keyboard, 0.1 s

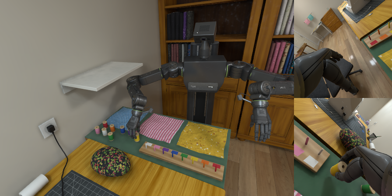R -116 602 727, 0 100 0, -48 0 -88, 25, tips 13 19 104, 20 56 106, 5 56 105, -8 34 48, -18 34 44. L 454 515 587, 0 100 0, 28 0 96, 81, tips 13 10 103, 18 -89 104, 3 -90 105, -11 -90 102, -24 -88 86. Base. Camera 673, -4 45 89, 100 9 0

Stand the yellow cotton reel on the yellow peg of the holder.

R> d10 r10 s6 q1 x15
